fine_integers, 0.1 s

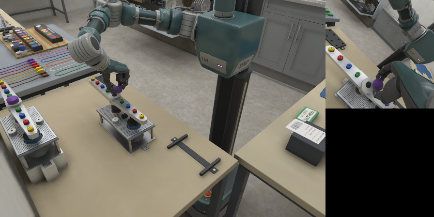R 472 -129 983, -1 0 -100, -98 -19 1, 27, tips 15 26 124, 23 67 125, 6 68 125, -10 42 56, -22 42 51. Base. Camera 834 558 1458, -52 -61 -60, -76 65 -1
47156,-12916,98269,24216,-19924,-216,2724,1513,2553,12403,2335,6729,12524,592,6826,12497,-976,4246,5577,-2196,4186,5081,0,0,0

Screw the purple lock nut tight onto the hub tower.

48009,-14369,97933,24711,-19243,-136,1220,1562,3457,12200,2274,6278,12417,578,6347,12336,-1015,4219,5608,-2137,4118,5126,0,5,1
